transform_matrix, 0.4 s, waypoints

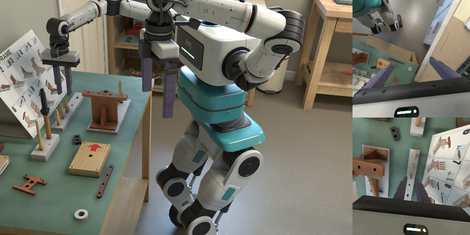R 545 -258 116, 0 0 -100, 86 -51 0, 28. L 408 345 379, 0 0 -100, 0 100 0, 128. Base. Camera 742 1130 864, -38 -76 -53, -91 42 6
right matrix: 0.507 0.862 0.001 0.545 0.862 -0.507 0.002 -0.258 0.002 0.000 -1.000 0.116; gripper: 0.028
left matrix: -1.000 0.000 0.000 0.408 0.000 1.000 0.000 0.345 0.000 0.000 -1.000 0.379; gripper: 0.128
base: 0.000 0.000 0.000

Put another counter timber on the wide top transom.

right matrix: 0.507 0.862 0.002 0.545 0.862 -0.507 0.002 -0.258 0.003 0.001 -1.000 0.066
